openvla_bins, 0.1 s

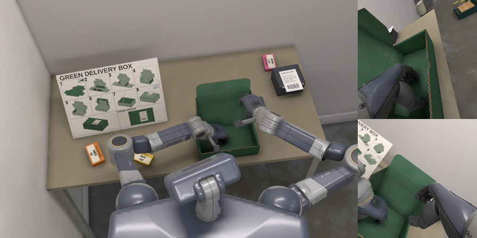R 252 -26 1782, -10 31 95, -20 -94 29, 49, tips 15 14 124, 21 77 125, 4 79 126, -12 79 121, -27 79 110. L 162 114 1957, -3 58 81, -83 44 -34, 53, tips 15 -13 124, 21 -83 125, 4 -80 125, -13 -81 122, -27 -83 109. Base. Camera 2539, -5 -54 -84

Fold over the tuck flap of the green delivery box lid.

122 112 117 135 130 126 108 128 125 128 128 125 128 128 128 128 128 125 128 128 128 128 128 128 128 128 128 128 132 128 128 128 128 128 128 127 128 127 128 128 128 128 128 128 128 128 128
